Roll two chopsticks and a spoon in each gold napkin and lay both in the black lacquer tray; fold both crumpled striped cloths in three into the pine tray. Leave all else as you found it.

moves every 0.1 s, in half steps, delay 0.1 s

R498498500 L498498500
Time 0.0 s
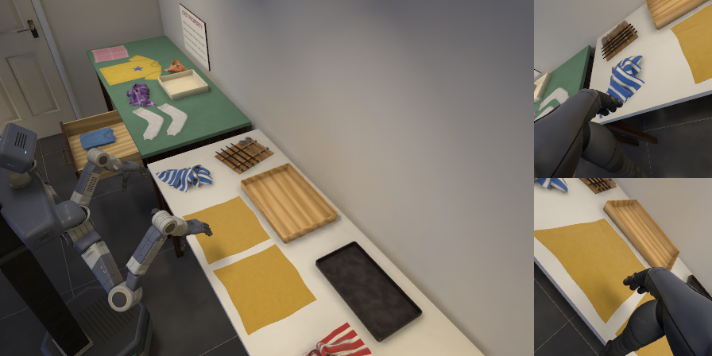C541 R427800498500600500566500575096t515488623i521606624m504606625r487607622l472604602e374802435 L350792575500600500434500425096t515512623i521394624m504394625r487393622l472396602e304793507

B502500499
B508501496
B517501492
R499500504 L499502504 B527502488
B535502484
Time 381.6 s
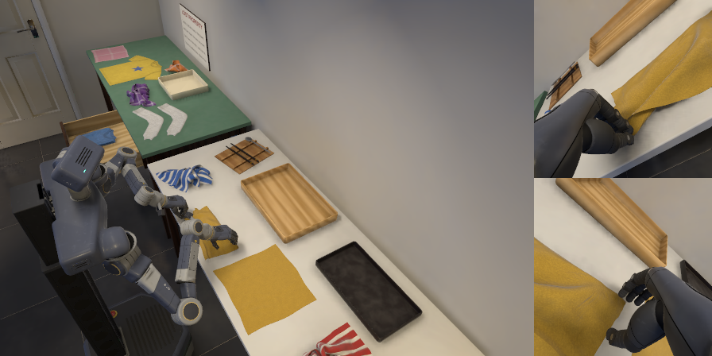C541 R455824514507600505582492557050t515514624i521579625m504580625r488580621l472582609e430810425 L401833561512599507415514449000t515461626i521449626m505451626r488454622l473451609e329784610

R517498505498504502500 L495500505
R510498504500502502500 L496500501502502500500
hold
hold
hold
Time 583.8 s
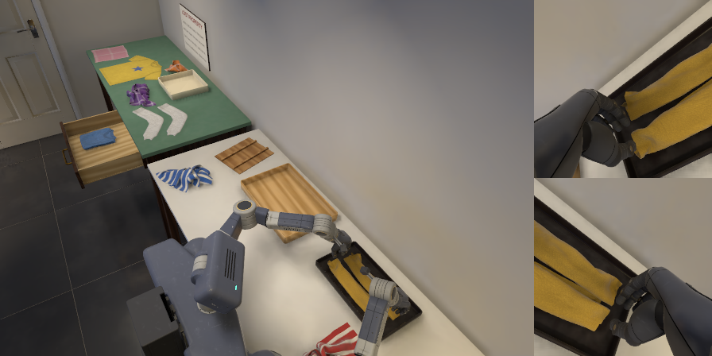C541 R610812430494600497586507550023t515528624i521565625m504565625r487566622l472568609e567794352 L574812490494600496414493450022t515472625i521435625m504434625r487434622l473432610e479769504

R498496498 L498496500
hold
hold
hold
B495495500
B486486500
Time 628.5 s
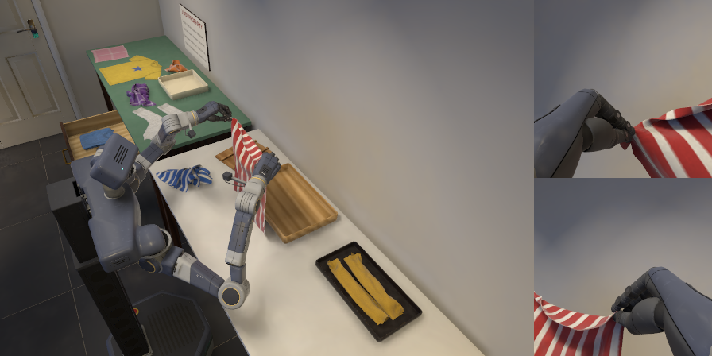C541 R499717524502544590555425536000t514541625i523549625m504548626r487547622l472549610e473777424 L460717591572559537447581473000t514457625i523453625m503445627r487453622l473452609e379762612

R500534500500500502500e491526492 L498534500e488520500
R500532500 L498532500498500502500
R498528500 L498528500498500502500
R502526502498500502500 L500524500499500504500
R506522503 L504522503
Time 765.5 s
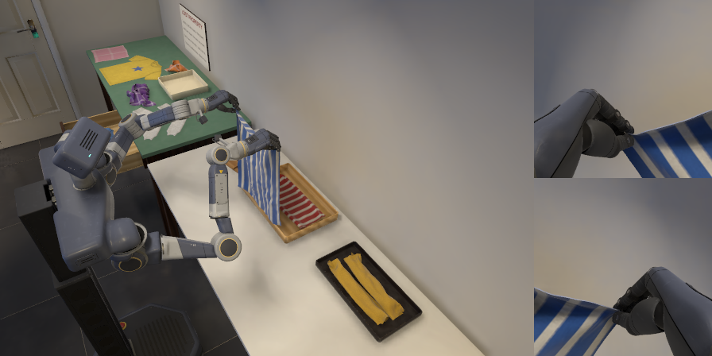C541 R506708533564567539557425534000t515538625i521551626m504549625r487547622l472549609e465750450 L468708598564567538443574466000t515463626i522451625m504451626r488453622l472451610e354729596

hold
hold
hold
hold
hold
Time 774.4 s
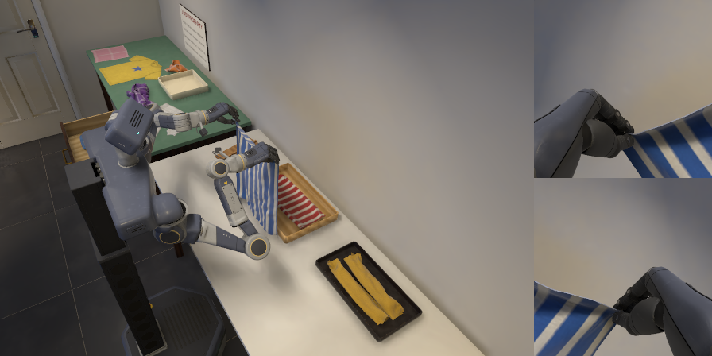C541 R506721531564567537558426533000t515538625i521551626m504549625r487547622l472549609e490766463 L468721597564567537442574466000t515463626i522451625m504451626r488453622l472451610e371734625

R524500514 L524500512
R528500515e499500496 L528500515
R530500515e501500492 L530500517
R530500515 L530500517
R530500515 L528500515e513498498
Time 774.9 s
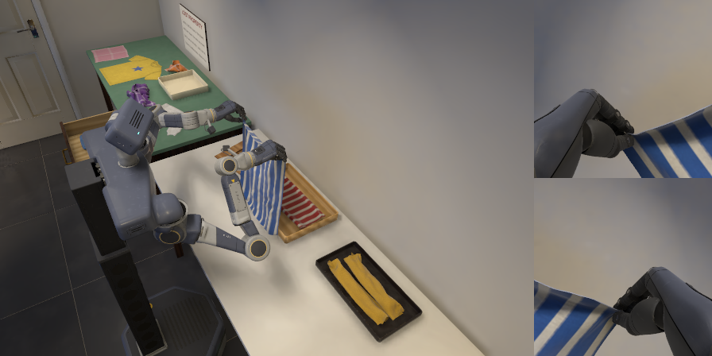C541 R514722536564567537558426534000t515538625i521551626m504549625r487547622l472549609e489766462 L476722601564567537442574466000t515463626i522451625m504451626r488453622l472451610e374735624

R530500517 L528500515e510496500
R530502517 L530502517
R530504517 L531504518
R533506518 L533506518
R533506518 L533506518
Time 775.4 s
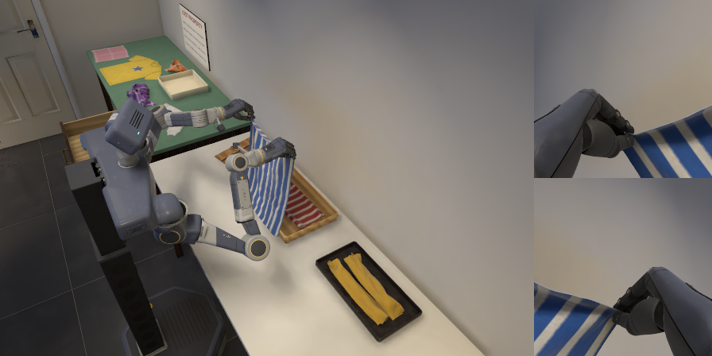C541 R523723541564567537558426533000t515538625i521551626m504549625r487547622l472549609e489767463 L485723606564567537442574466000t515463626i522451625m504451626r488453622l472451610e377736624

R531508518 L531506518
R528506517 L528506517e513500498
R522506514 L524504512
R517502509 L517502509
R510502504 L509502506
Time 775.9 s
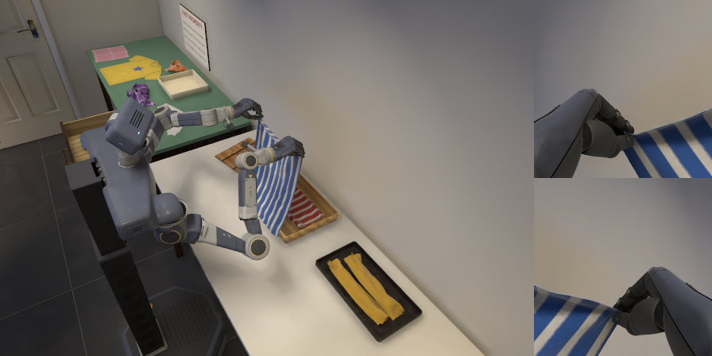C541 R531725546564567537558426534000t515538625i521551626m504549625r487547622l472549609e489767464 L493725611564567537442574466000t515463626i522451625m504451626r488453622l472451610e382737623

R504500501
hold
hold
hold
hold
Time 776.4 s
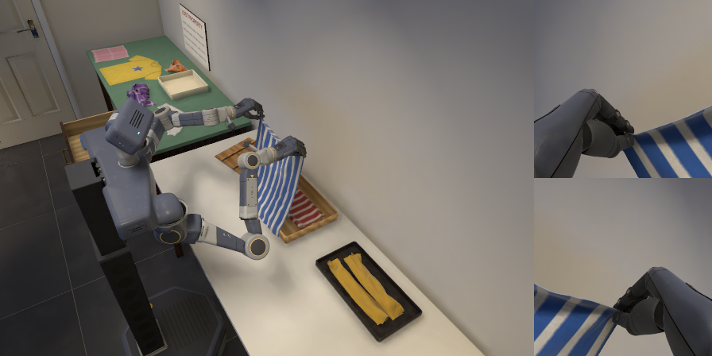C541 R532725546564567537558426533000t515538625i521551626m504549625r487547622l472549609e488768464 L494725612564567537442574466000t515463626i522451625m504451626r488453622l472451610e382737623

hold
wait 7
R498498498 L500498498
R504498501 L504498501
R511496504 L511498506
R521496510 L518496511
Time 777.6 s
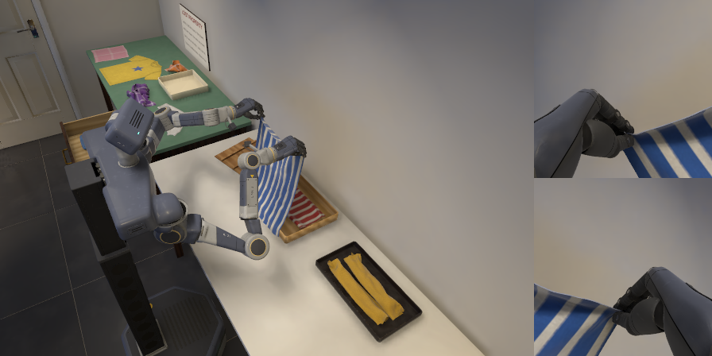C541 R533725547564567537558426533000t515538625i521551626m504549625r487547622l472549609e489767464 L495725612564567537442574466000t515463626i522451625m504451626r488453622l472451610e383737623

R526498515e506486503 L526496515
R528498517 L528496515
R528498515 L528498515
R524502514 L524502514
R522506514 L522508512e515500496
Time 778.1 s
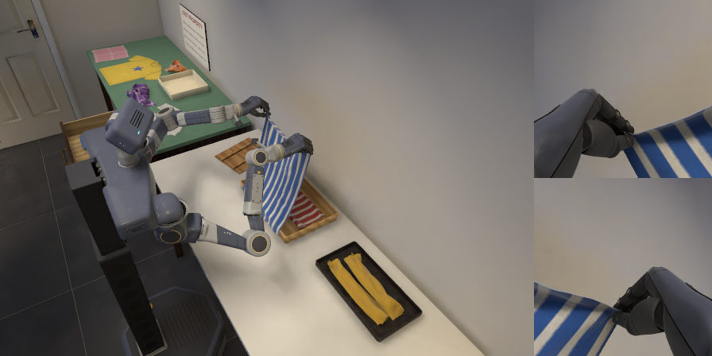C541 R540725551564567537558426533000t515538625i521551626m504549625r487547622l472549609e490765466 L502725616564567537442574466000t515463626i522451625m504451626r488453622l472451610e387737622

R522516512 L522516512
R523522510 L522522514
R520530512 L520530512
R518534511 L519534509
R516536511 L519534509
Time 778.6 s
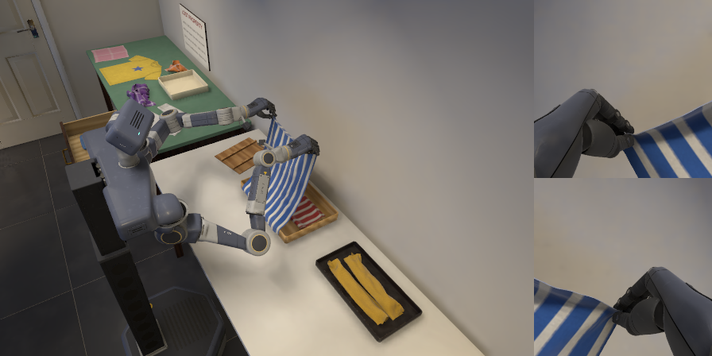C541 R547730555564567537558426533000t515538625i521551626m504549625r487547622l472549609e489767467 L508730620564567537442574466000t515463626i522451625m504451626r488453622l472451610e390740621

R517536509 L517536509
R515538509 L515538509e505522495
R515540507 L513540506e505518495
R513546506500500502500 L513544506500500502500
R511550506 L511550506
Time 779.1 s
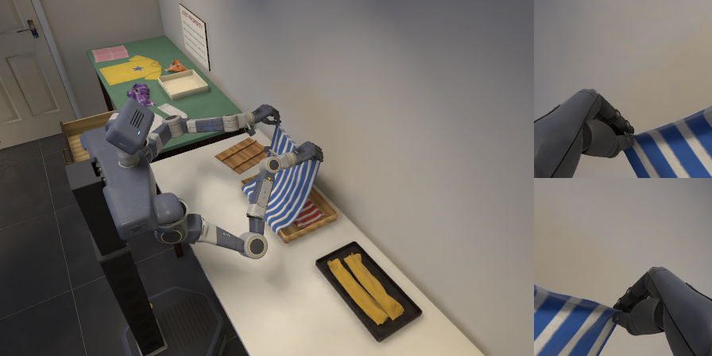C541 R552740558564567537558426533000t515538625i521551626m504549625r487547622l472549609e486771467 L513741623564567537442574466000t515463626i522451625m504451626r488453622l472451610e392746620

R511550506498500502500e490516496 L511552508500500502500
R511552506498500502500e493514495 L511552506500500502500
R511550504500500502500 L511550506498500502500
R510548504499500504500 L510548504498500502500
R509546506 L509546506500500502500
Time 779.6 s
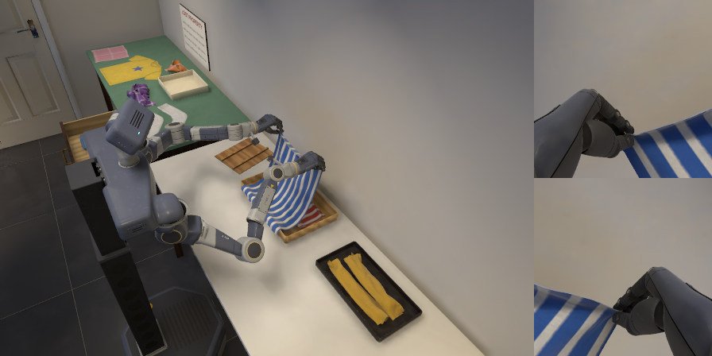C541 R555755560563569536559427535000t515538625i521551626m504549625r487547622l472549609e483777466 L517755625563569536440573465000t515463626i522451625m504451626r488453622l472451610e394754617

R511546506 L511546506500500502500e510518490
R513548506498500502500 L513548506e512514490
R513550506 L513548506500500502500e512518488
R513548506500500502500 L511548508497500504500
R511546506500500502500 L511544508
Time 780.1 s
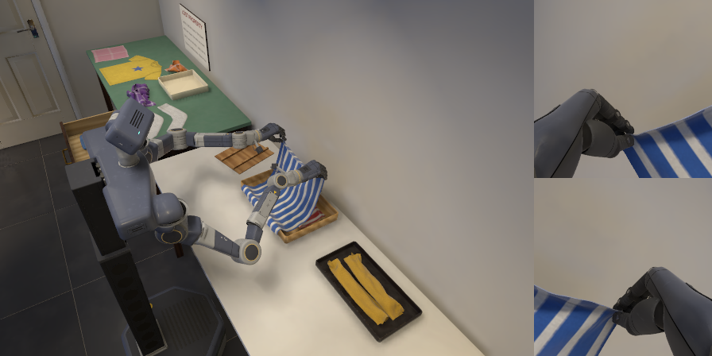C541 R559769562561571535561429536000t515538625i521551626m504549625r487547622l472549609e480780467 L521769627561570536439571465000t515463626i522451625m504451626r488453622l472451610e396760615

R509540506 L509538506
R507532505500500502500 L508534503
R506522503 L506524501500500502500
R502514500 L502514500
R500506498 L500504500
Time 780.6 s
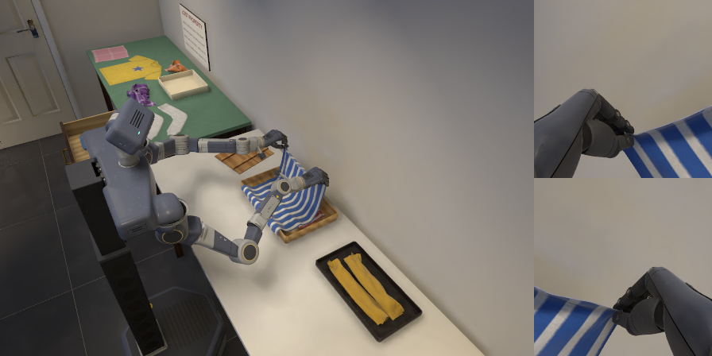C541 R562779564560572535562430536000t515538625i521551626m504549625r487547622l472549609e478783469 L524779629560572535438570464000t515463626i522451625m504451626r488453622l472451610e398765611

hold
hold
hold
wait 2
L496496499
hold
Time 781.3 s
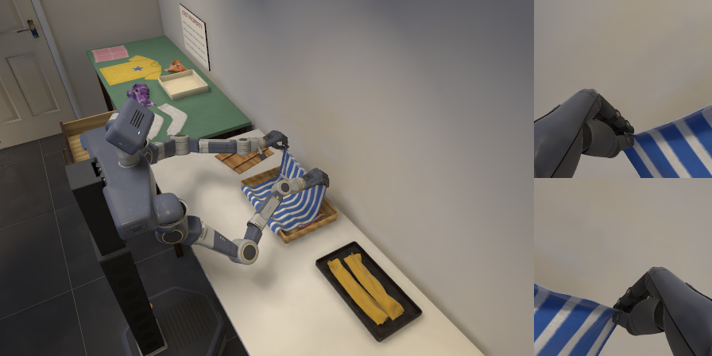C541 R562780564560572535562430536000t515538625i521551626m504549625r487547622l472549609e478783469 L524780629560572535438569464000t515463626i522451625m504451626r488453622l472451610e398765611

hold
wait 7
R500504500 L500504500
R502510500 L502510500
R504518501 L504516503
R506522501 L506522503
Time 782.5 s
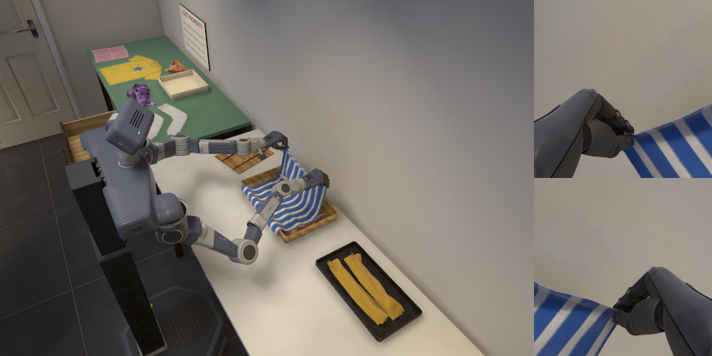C541 R563782564560572535562430536000t515538625i521551626m504549625r487547622l472549609e477783470 L524781630560572535437569464000t515463626i522451625m504451626r488453622l472451610e398766611

R506524503 L506526503
R506524503 L506524503e510508490
R504520501 L504518503e509504493
R502512498 L502512500e507504493
R500506498 L500506500e505502495
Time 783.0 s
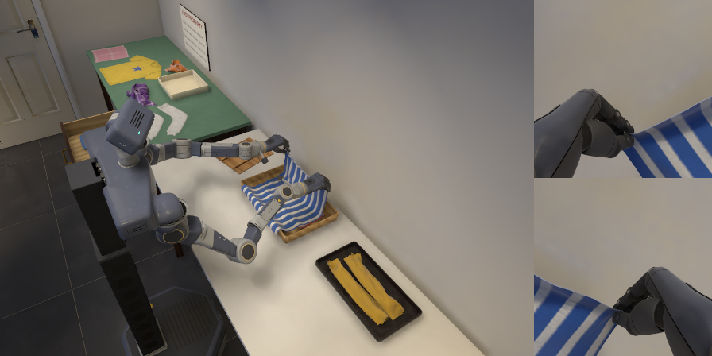C541 R564788565560572535562430536000t515538625i521551626m504549625r487547622l472549609e476784471 L526788631560572535437569464000t515463626i522451625m504451626r488453622l472451610e400769608

hold
hold
hold
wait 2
R498496500
hold
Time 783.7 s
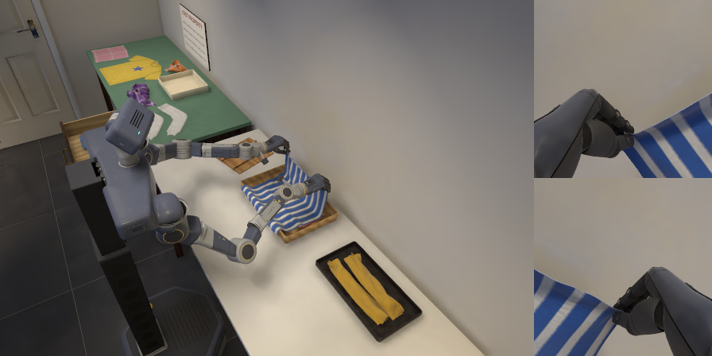C541 R565789565560572535562430536000t515538625i521551626m504549625r487547622l472549609e476784472 L526789631560572535438569464000t515463626i522451625m504451626r488453622l472451610e400769608

hold
hold
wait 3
B504500500
R498498498 B514500500
B524500500
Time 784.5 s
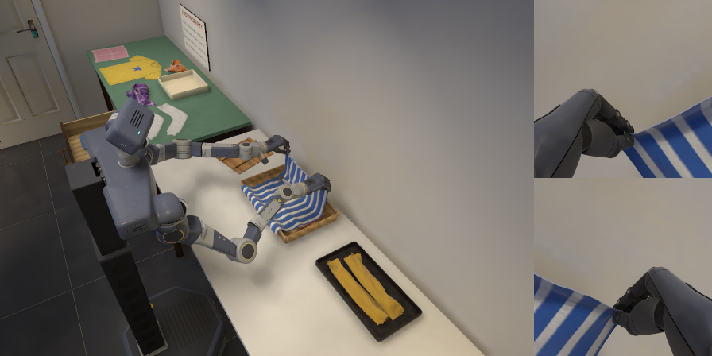C541 R565788565560572535562430536000t515538625i521551626m504549625r487547622l472549609e476784472 L527788631560572535438570464000t515463626i522451625m504451626r488453622l472451610e400769608

B528500500
B523500500
R498496498 L496496497 B511500500
hold
hold
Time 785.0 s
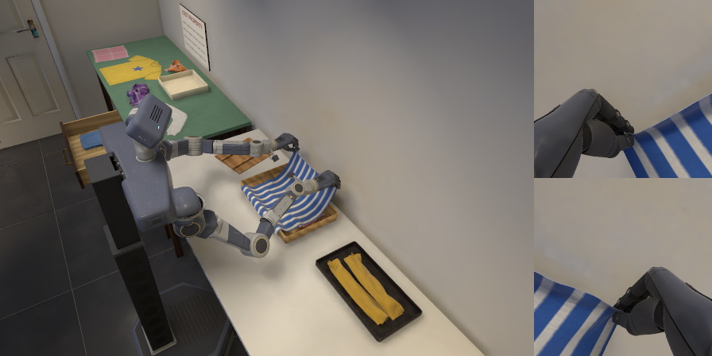C541 R576790572560572535563431536000t515538625i521551626m504549625r487547622l472549609e486784478 L538790638559573535437569464000t515463626i522451625m504451626r488453622l472451610e410769614

hold
hold
hold
hold
hold
